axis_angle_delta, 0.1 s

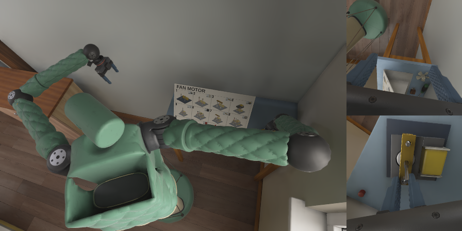R 22 -856 94, 0 0 -100, 96 29 0, 14. L 622 8 383, -12 -17 -98, 82 -58 0, 90. Base. Camera -312 -313 1296, 49 1 -87, -24 -96 -15

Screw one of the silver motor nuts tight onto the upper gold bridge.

right position: 0.0 0.0 -0.1; rotation: 0.00 0.00 1.00 26.5
left position: 0.0 0.0 0.0; rotation: 0.92 -0.40 0.01 0.1
base: 0.0 0.0 0.0
